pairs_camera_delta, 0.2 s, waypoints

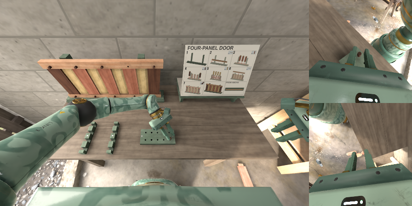R 437 110 370, 0 62 78, 19 -77 61, 24. L 82 171 553, 52 85 6, -77 50 -40, 23. Base. Head 0 51. Camera 606, 0 -62 -78

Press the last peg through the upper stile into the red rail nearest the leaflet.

R: position x=+0 y=+0 z=+0 | L: position x=+0 y=+8 z=+9 | base forward=+0 left=+0 turn_left=+0.0 | head pan=-0.2 tilt=-0.1
